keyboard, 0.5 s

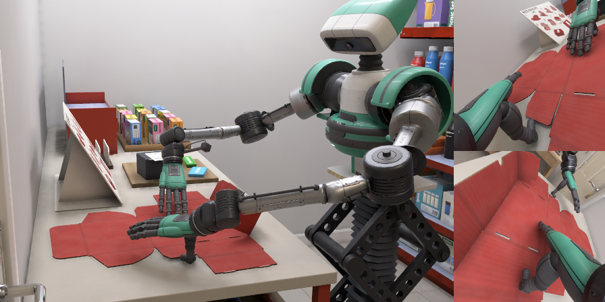R -136 502 1451, -4 100 8, 16 8 -98, 96, tips 16 16 107, 27 149 90, 9 155 100, -18 147 95, -38 124 84. L -122 490 1117, -23 93 27, 86 32 -39, 96, tips 12 -14 107, 27 -143 97, 4 -153 102, -17 -145 97, -38 -124 85. Base. Camera 1379, 0 22 98, 100 -1 0

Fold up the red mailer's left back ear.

L> a1 r22 w3 i14 j5 x1
